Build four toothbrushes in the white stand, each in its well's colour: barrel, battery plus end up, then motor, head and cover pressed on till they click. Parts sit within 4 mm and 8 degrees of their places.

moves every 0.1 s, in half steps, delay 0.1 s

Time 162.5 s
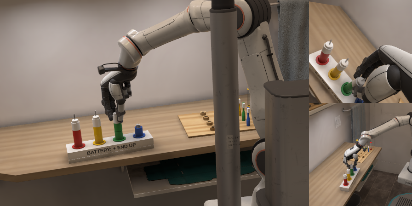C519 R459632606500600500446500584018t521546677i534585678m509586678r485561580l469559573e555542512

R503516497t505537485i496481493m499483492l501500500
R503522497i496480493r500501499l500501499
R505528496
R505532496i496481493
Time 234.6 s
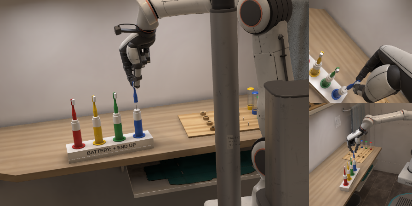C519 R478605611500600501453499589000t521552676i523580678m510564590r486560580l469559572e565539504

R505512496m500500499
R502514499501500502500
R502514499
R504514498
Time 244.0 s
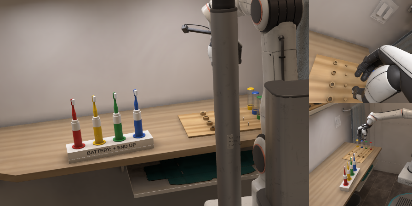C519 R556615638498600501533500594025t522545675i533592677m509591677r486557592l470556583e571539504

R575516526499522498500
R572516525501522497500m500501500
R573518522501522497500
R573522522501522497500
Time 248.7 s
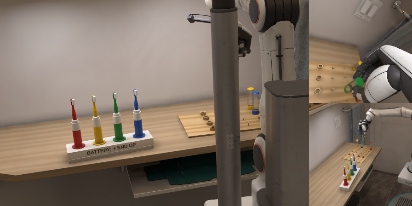C519 R559605640501600501539499592020t522545676i534587678m509585677r486560580l469559572e570539504

R401472465499472503500
R401474465499472503500
R402474467499472503500
R402474467499472503500
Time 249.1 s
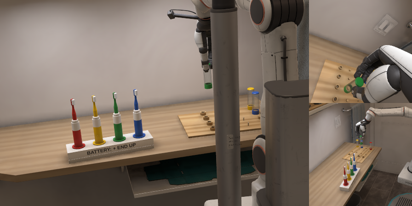C519 R537599632501600501519499598020t522545676i534587678m509585677r486560580l469559572e570538501

R399476466499472503500
R399476466499472503500
R401476465499470503500
R404476466499472503500
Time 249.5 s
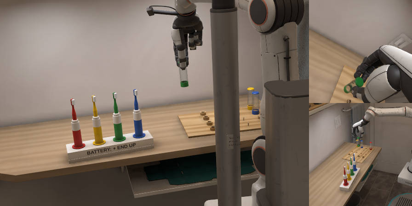C519 R518594626501600501501499600020t522545676i534587678m509585677r486560580l469559572e570538501

R402476467499472503500
R400478468499472503500
R402480467499472503500
R399478466499472503500
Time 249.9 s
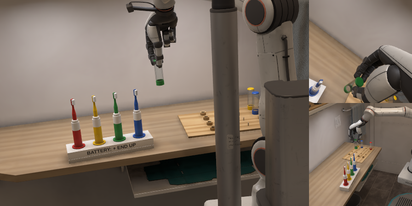C519 R496589619501600501479500598020t522545676i534587678m509585677r486560580l469559572e567539503

R401480465499472503500
R404484466499472503500
R407486469499472503500i499495499m499495499r500501499
R421492474499476503500
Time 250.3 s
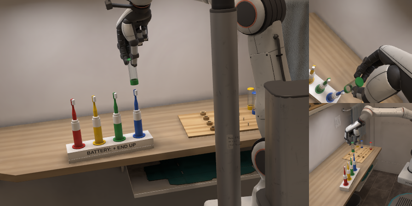C519 R474585611501600501459500591020t522545676i534587678m509585677r486560580l469559572e561540508

R438502479499482503500
R466514489500490504500
R487522495
R500514500499500503500
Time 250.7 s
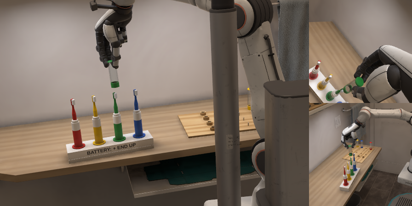C519 R460585607501600501447500585020t522545676i534587678m508586678r486561579l469559572e556541511

R502504499
hold
hold
hold
hold
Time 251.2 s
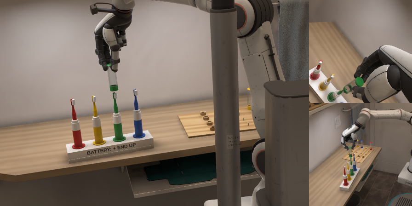C519 R460587607500600500447500585020t522545676i534587678m508586678r486561579l469559572e556541511

R504498500
hold
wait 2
R504504494502500504500
R507508490503500507500
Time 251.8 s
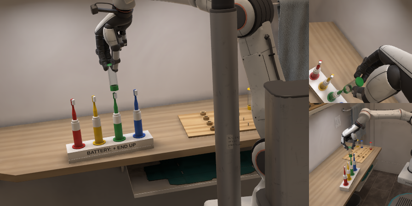C519 R460587607500600500447500585020t522545676i534587678m508586678r486561579l469559572e556541511

R505510491
R503510497
R502516499
R504522498
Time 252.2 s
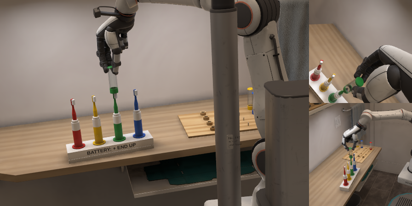C519 R460590606497600501447497585020t522545676i534587678m508586678r486561579l469559572e559540509

R502530499
R502538499
R500546500
R501548502
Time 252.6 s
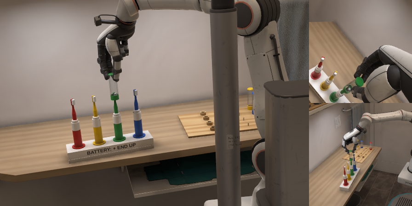C519 R460597606497600501447497585020t522545676i534587678m508586678r486561579l469559572e559540508

R502546499
R504542498
R504530498
R502520499
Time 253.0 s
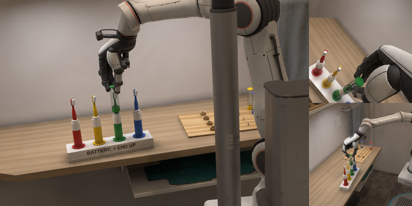C519 R460607606497600501447498585020t522545676i534587678m508586678r486561579l469559572e559540508

hold
hold
R504500498t500510497i499494498m500495497
hold
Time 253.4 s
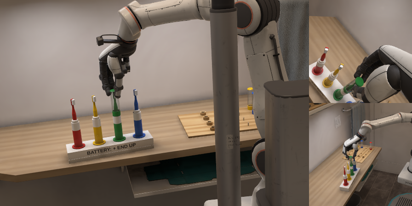C519 R460610606497600501447497585019t522545676i534587678m508585678r486561579l469559572e559540508

Rt500514497i499492498m500493497r500500501l501500501
R502506499t501525492i498487496m500488495r500500502l501499502
R504514498t503535487i497483494m499484493r500500501l501499501
R503520497
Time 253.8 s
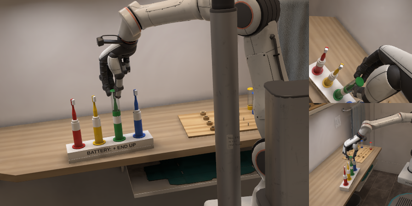C519 R460610606497600502447497585018t522546676i534586678m509585677r486560581l469559573e559540508

R503526497t503534487i497482493m499483492r500501499l500501499
R503532497
R505536498t504535487i497482494r499501499
R505536498
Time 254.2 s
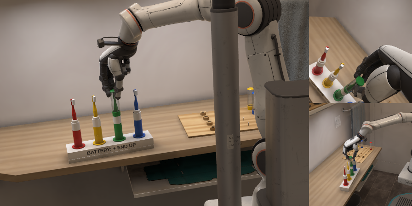C519 R460611606496600503447495584017t522547676i534586677m508584677r486561580l469560573e559540508

hold
hold
R504526498
R502518499t503526491i497487496m500487495
R501510502t501509498i499495499m500496499
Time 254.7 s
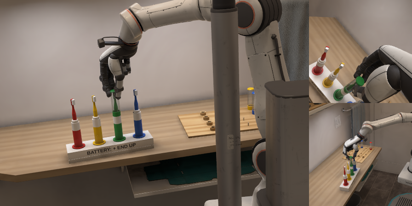C519 R460611606496600502447496584017t522547676i534586678m508584677r485561580l468560573e559540508

R501504502t500499500i500501500m500501500
R503502501t500499500i500501500
Rt500499500i500502500m500501500
Rt500499500i500502500m500502500
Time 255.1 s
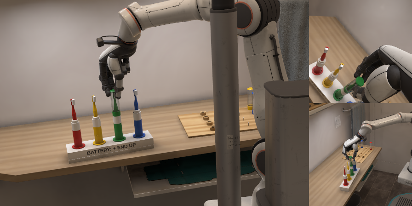C519 R460611606497600501447497585021t522545676i534588678m508586677r485561580l468560573e559541508

R504498498i500502500
R504482498t500495500i500505500m500507500r500499502l500499502
R504462498t500494500m501506500r501497508l501497507
R509450500r500498506l501498505
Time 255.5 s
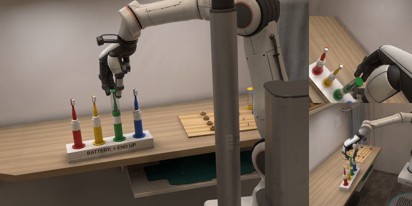C519 R460609606497600501447497585029t521541676i534592678m508591677r485560581l468559574e559540508

R519448503500502500500m501502501r500496506l501498507
R543458509500506500500r500497505l501499505
R567472514500510500500l501498504
R587486518498512501500r500500503l501500502
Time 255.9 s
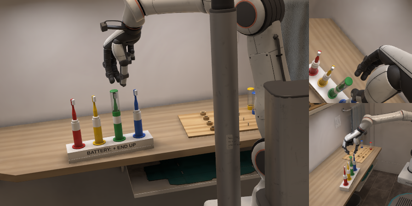C519 R467599608497600502449497586035t521538676i534594678m509595678r486556590l469556582e561540507

R599496519497514499500r500501502l501500502
R604504521499516498500r500501502
R604510521499516498500r500501502
R604512521499514498500
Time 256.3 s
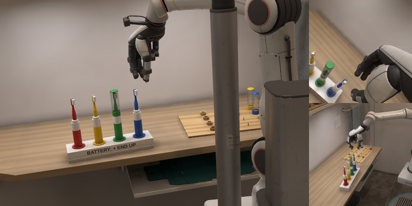C519 R488599612496600501459498591035t521538676i534594678m509595678r486556593l470556585e568539501

R605514523501514497500
R602516522501516497500
R599518521498516496500
R599518521498514496500
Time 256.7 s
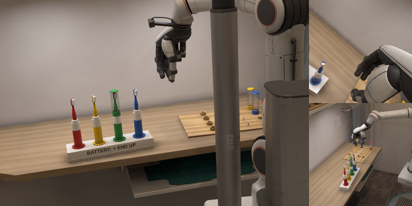C519 R510602618497600501470498595035t521538676i534594678m509595678r486557594l470556585e573538495

R601520520499514498500
R601520520501516497500
R599522521500516496500
R599522521498514496500
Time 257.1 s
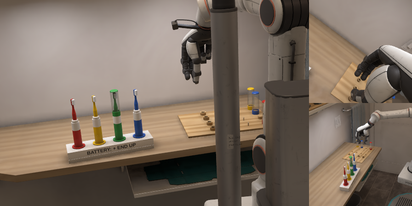C519 R534608623498600500482499598035t521538676i534594678m509595678r486557594l470556585e574538491

R599522521501514497500
R599524521501514497500
R599524521501514497500
R598524522501514497500
